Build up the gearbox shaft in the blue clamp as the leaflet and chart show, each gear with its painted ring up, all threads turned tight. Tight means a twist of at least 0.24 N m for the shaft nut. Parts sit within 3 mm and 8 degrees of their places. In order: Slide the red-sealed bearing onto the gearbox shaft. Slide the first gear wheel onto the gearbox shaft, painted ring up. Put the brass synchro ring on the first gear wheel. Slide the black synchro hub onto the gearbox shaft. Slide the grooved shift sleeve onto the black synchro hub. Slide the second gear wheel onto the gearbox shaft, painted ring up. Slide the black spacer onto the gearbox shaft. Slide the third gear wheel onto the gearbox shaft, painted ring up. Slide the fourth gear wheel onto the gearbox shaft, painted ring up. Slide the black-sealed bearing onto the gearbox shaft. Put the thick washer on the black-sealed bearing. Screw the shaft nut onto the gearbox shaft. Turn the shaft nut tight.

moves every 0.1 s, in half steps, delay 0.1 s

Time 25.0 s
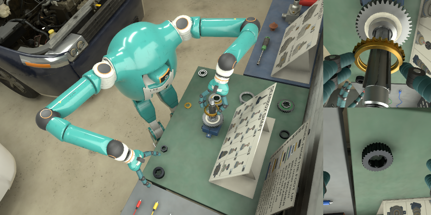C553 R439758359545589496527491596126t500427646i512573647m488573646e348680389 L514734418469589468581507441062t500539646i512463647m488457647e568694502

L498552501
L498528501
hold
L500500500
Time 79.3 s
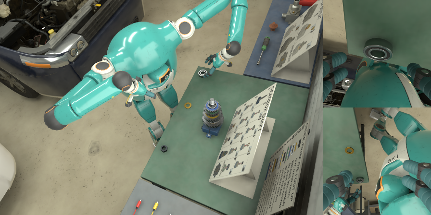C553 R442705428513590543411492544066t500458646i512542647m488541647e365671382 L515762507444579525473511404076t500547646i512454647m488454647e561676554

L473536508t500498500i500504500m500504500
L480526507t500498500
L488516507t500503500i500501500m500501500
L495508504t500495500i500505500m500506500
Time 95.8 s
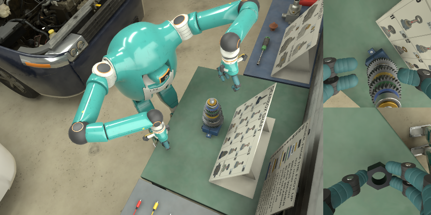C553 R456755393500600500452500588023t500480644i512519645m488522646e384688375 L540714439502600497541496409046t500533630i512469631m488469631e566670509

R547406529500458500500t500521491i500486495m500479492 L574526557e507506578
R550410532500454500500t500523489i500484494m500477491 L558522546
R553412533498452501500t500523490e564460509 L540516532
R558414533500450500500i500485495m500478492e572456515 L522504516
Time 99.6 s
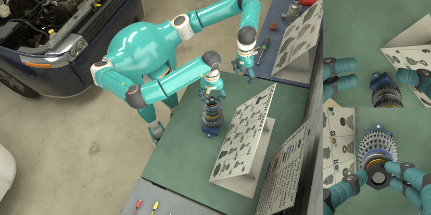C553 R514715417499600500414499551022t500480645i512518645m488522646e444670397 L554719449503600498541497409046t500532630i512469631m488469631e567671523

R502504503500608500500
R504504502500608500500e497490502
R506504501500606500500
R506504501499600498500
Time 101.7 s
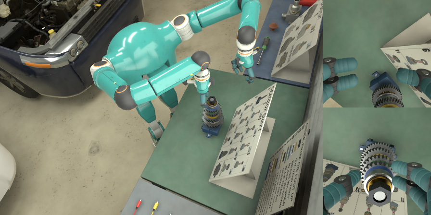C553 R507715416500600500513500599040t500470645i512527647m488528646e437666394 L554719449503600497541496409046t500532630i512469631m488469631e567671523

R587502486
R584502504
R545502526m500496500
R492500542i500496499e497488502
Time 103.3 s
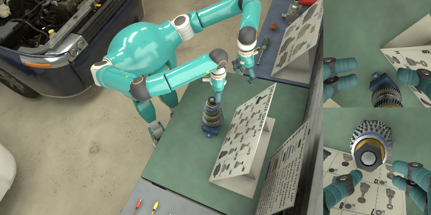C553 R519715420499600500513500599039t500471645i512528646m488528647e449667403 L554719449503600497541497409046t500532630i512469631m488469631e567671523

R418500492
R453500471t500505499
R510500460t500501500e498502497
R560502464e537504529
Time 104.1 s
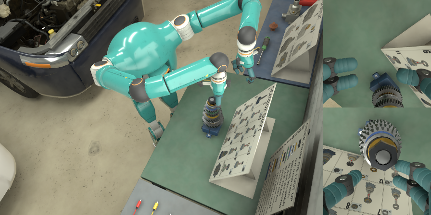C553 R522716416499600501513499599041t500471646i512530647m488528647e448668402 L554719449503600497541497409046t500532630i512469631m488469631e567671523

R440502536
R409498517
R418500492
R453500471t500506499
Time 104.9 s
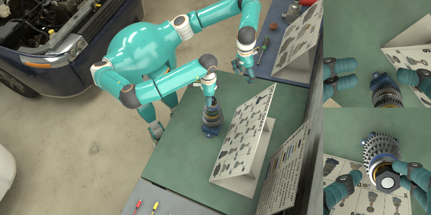C553 R516716415499600501512499599044t500471646i512534648m488532647e445668399 L554719449503600497541497409046t500532630i512469631m488469631e567671523

R521500514e517494519
R457504520i500495499e466496468
R450500510i500499500e463494465
R478498504
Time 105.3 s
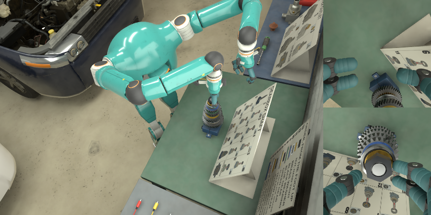C553 R514716417500600500513500599039t500471646i512528647m488528647e443667398 L554719449503600497541497409046t500532630i512469631m488469631e567671523

hold
hold
hold
hold
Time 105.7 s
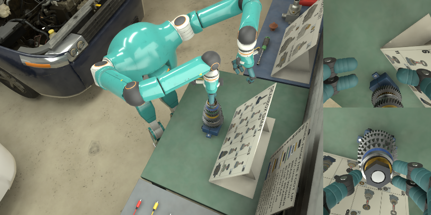C553 R514716418500600500513500599039t500471646i512528647m488528647e443667398 L554719449503600497541497409046t500532630i512469631m488469631e567671523

R523498513
R537496525
R491498524
R433498514
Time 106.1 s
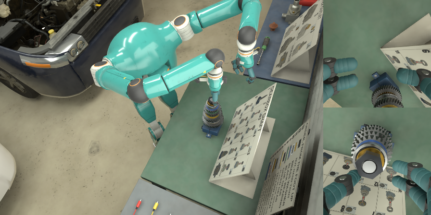C553 R518715420499600500513500599043t500468646i512528647m488528647e447667401 L554719449503600498541497409046t500532630i512469631m488469631e567671523

R418500492t500505499
R447500470t500507498
R510500460t500502499e498502497
R562500463e539500531
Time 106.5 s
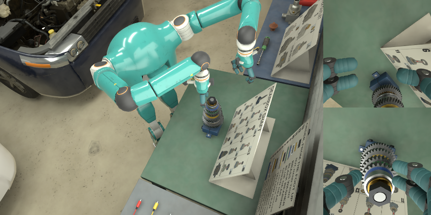C553 R506715417500600500513500599039t500471645i512528647m488528647e437667393 L554719449503600497541497409046t500532630i512469631m488469631e567671523

R586502484
R584504504
R545502526i500494499m500496499
R492502542m500499500
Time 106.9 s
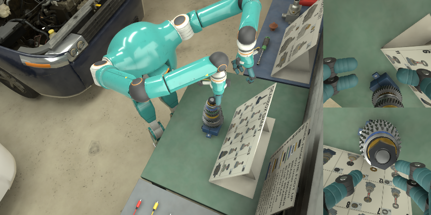C553 R522716417499600501513499599040t500472645i512529647m488528647e450668404 L554719449503600498541497409046t500532630i512469631m488469631e567671523

R438498535
R409498517e432484441
R417502493
R453500471
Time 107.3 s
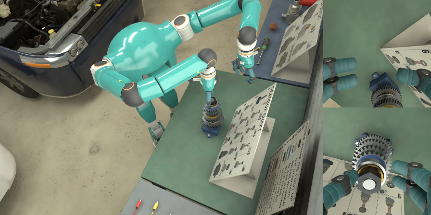C553 R509715421500600500513500599042t500468646i512528647m488528647e442666397 L554719449502600498541497409046t500532630i512469631m488469631e567671523

R511500459
R561502461
R586502484
R585502506m500492499
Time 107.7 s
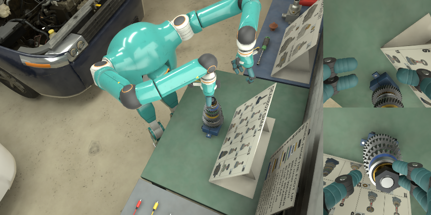C553 R513715415499600501512499599044t500471645i512530647m488535648e441668395 L554719449503600497541497409046t500532630i512469631m488469631e567671523

R545502526
R493502540m500499499e501490504
R440498533e456482463
R411498518
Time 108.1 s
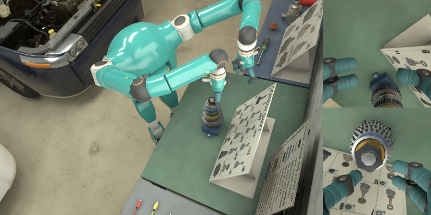C553 R519716420499600500513500599040t500471645i512528647m488527647e449668403 L554719449503600497541497409046t500532630i512469631m488469631e567671523

R417502493
R453500471
R511500459
R562500463
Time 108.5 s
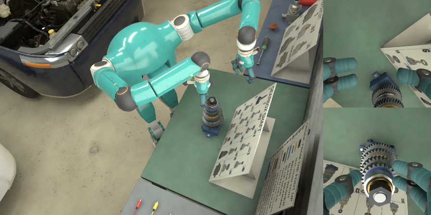C553 R507715416500600500513500599040t500471645i512528647m488528646e437667393 L554719449503600497541497409046t500532630i512469631m488469631e567671523

R587502486
R585502506m500492500
R545502526m500495500e537492542
R492502542i500496499m500498500e498486504
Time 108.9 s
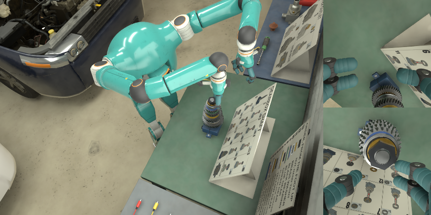C553 R522716416499600501513499599041t500471645i512530647m488529647e449669402 L554719449503600497541497409046t500532630i512469631m488469631e567671523

R440498533
R411498515
R418502492
R453500471m500501500
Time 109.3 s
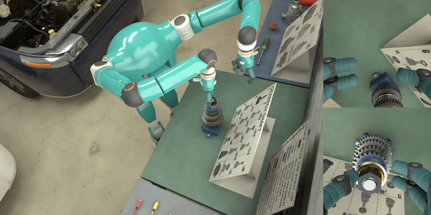C553 R509716421500600500513500599042t500469646i512528646m488527646e442667397 L554719449503600498541497409046t500532630i512469631m488469631e567671523

R511500461
R560502464
R586502484
R582502502m500492499
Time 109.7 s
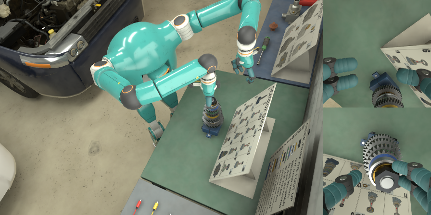C553 R513716415499600501513499599044t500471645i512530647m488535647e441668395 L554719449503600497541497409046t500532630i512469631m488469631e567671523

R521502514e516496518
R456502518m500498500e465486471
R450498510i500499500
R479498506
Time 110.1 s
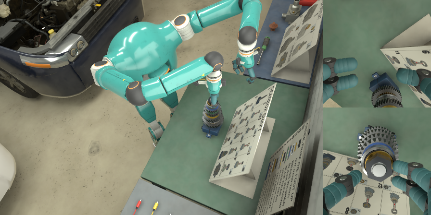C553 R514716417500600500513500599039t500471645i512528646m488528646e443667398 L554719449503600497541496409046t500532630i512469631m488469631e567670523

hold
hold
hold
hold
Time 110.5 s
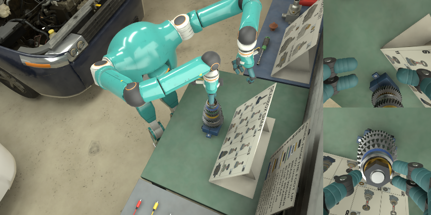C553 R514716418500600500513500599040t500471645i512528646m488528647e443668397 L554719449502600498541497409046t500532630i512469631m488469631e567671523

hold
R500500500
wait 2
R499500498t500504500i500496500m500496500
R500500497500502500500t500511500i500489500m500489500
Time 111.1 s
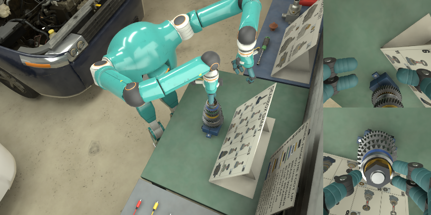C553 R514716418500600500513500599039t500471645i512528646m488528647e443668397 L554719449503600497541497409046t500532630i512469631m488469631e567671523

Rt500506499i500495499m500495499
R502500499500504500500t500513495i500490497m500489496
R500500497500508500500t500520491i500485494m500483493
R500500497500514500500t500522490i500483494m500481493
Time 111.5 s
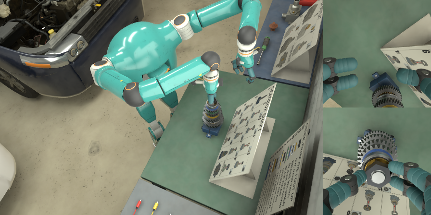C553 R514716418500600500515500599027t500479644i512522646m488523646e443668397 L554719449503600497541497409046t500532630i512469631m488469631e567671523

R499498498500528500500t500522490i500481493m500479493
R499498498500542500500t500522491
R499498498498554501500
R499498498498562501500m500481494
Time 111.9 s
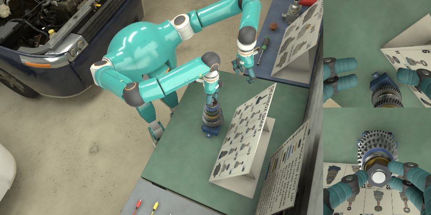C553 R514716417499600500544500590024t500480644i512522646m488522646e443667398 L554719449503600497541497409046t500532630i512469631m488469631e567671523

R499498498500566500500e498482504
R499498498499566498500
R498498501500566500500
R500498500500568500500
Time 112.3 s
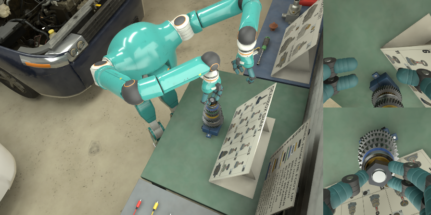C553 R514716417500600500581500559024t500480644i512522646m488521646e442665398 L554719449503600497541497409046t500532630i512469631m488469631e567671523

R499498498500568500500t500519492i500482494m500484495
R500498500498566501500t500514495i500486496m500490497
R500498500498566501500t500516493i500484495m500488496e498486507
R500500500500566500500t500519491i500482494m500487495
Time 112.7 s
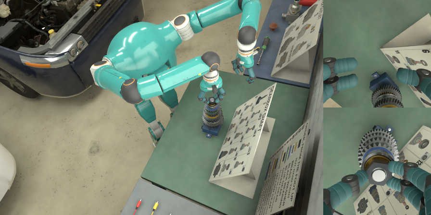C553 R514716417499600500598501520023t500480644i512522646m488519646e442664398 L554719449503600497541497409046t500532630i512469631m488469631e567671523

R500500500500568500500t500522490i500480493m500485495
R500498500500564500500m500486495
R501498502500550500500
R503498500500534500500e501492504
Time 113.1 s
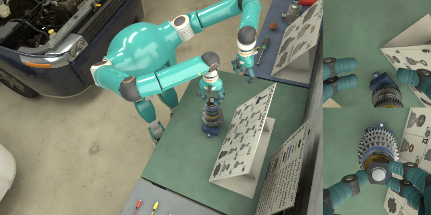C553 R514716417500600500596500473022t500480644i512521646m488518645e442662399 L554719449503600497541497409046t500532630i512469631m488469631e567671523

R503500500500524500500
R500500500500496500500
hold
R501500502
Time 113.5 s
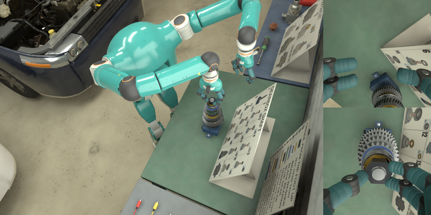C553 R514716417500600500594500467022t500480644i512522646m488517645e442661399 L554719449503600498541497409046t500532630i512469631m488469631e567671523

Rm500489496
hold
Rt500516493i500485495m500492497
Rt500505498i500496499m500498499
R501498502t500499500i500501500m500501500
R501496502t500498500i500502500m500502500
R498492501t500497500i500503500m500503500
R494476502t500496500i500504500m500505500
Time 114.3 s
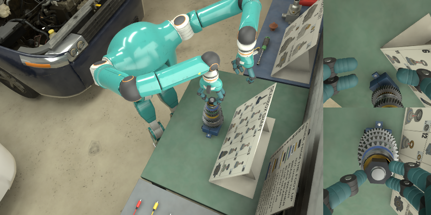C553 R514716417500600500594500467027t500477645i512524646m488519645e442661399 L554719449503600498541497409046t500532630i512469631m488469631e567671523

R486458501t500489500i500510500m500514500
R463444501t500491501i500508501m500513501
R441440502t500493501m500509501
R424450503
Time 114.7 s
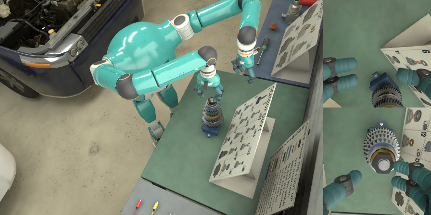C553 R510708418500600500594500467044t500469645i512531646m488529646e438657399 L554719449503600497541497409046t500532630i512469631m488469631e567671523

R421464502e435474474
R434478503e445480481
R454488502
R478492501
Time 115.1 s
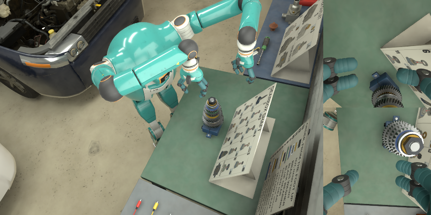C553 R494700419500600500594500467049t500466646i512533647m488533646e425651394 L554719449502600498541497409046t500532630i512469631m488469631e567672523

R493498500
hold
hold
hold
hold
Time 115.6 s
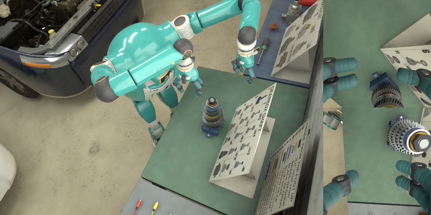C553 R491698419500600500594500467049t500466646i512533647m488533646e423651393 L554719449503600497541497409046t500532630i512469631m488469631e567672523

R503502500
hold
hold
hold
hold
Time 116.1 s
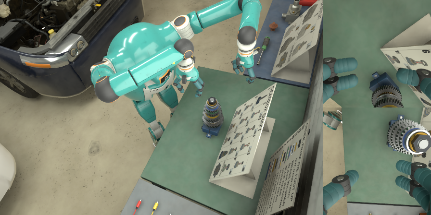C553 R492699419500600500594500467049t500466646i512533647m488533646e423651393 L554719449503600497541497409046t500532630i512469631m488469631e567672523

hold
hold
hold
hold
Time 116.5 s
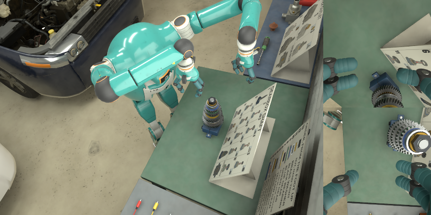C553 R492699419500600500594500467049t500466646i512533647m488533646e423651393 L554719449503600497541497409046t500532630i512469631m488469631e567672523

hold
hold
hold
hold
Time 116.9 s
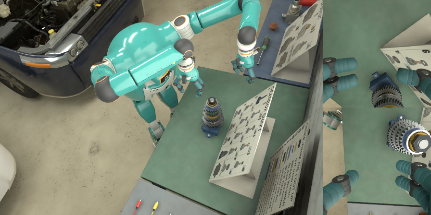C553 R492699419500600500594500467049t500466646i512533647m488533646e423651393 L554719449503600497541497409046t500532630i512469631m488469631e567672523

done
